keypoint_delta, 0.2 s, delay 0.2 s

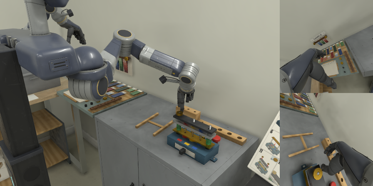R 183 500 967, 0 100 0, 12 0 99, 37, tips 13 23 123, 24 76 125, 7 76 125, -10 40 66, -21 39 60. L -351 252 1256, 0 100 -1, -55 0 -84, 96, tips 15 12 123, 21 -106 124, 4 -106 125, -13 -107 122, -28 -104 102. Base. Camera 1555, -1 40 92, 100 2 0

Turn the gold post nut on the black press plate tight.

R506500464499499495501499505t501495501i500500500m500500500r500500499l500500500 L499500501501500499501501499 B500500500
